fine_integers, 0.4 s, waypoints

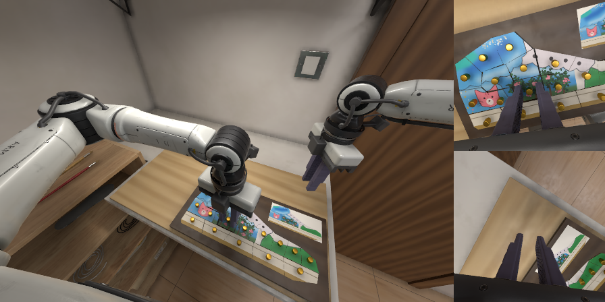R 475 -151 95, 0 0 -100, -98 -22 0, 24. L 334 62 42, 1 0 -100, -27 -96 0, 24. Base. Camera 151 20 462, 72 18 -67, 24 -97 0
47455,-15092,9520,24485,-19660,-11,2365,33413,6175,4172,31107,-4254,98,2366,0,0,0

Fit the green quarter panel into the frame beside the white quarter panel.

47434,-15098,9530,24506,-19649,-4,2364,33341,6168,6428,31109,-4254,97,2365,-2,1,-1
